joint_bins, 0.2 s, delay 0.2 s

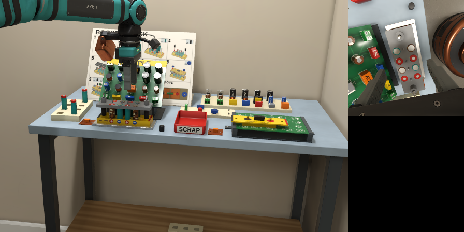R joints 28 -3 99 0 83 -116, 564 -265 993, 1 -1 -100, -100 3 -1, 74. Camera -696 -525 1312, 94 9 -32, 10 -99 3

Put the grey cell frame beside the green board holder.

128 129 135 128 120 128 170
